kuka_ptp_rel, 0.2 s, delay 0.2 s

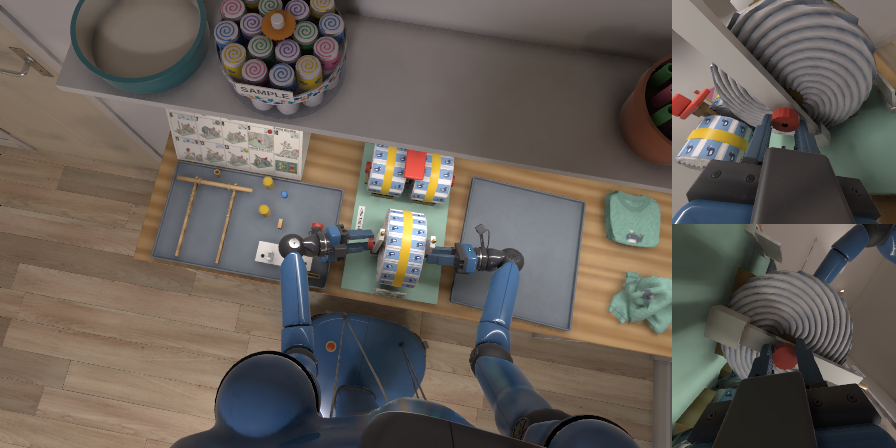R joints 14 9 63 80 -107 124, 434 -87 123, -10 99 -6, -59 -1 81, 34. L joints 16 -7 90 75 -85 -146, 443 98 119, 32 -91 -27, -68 -2 -73, 35. Torso joints 837. Base. Camera 208 147 1312, 22 4 -98, 19 -98 0

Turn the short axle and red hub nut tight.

R: PTP_REL {A1 -0.03, A2 0.87, A3 -2.04, A4 0.79, A5 -0.78, A6 15.03}
R: GRIP(28.5)
L: PTP_REL {A1 0.18, A2 -0.22, A3 -1.10, A4 2.30, A5 0.83, A6 -6.97}
L: GRIP(28.9)
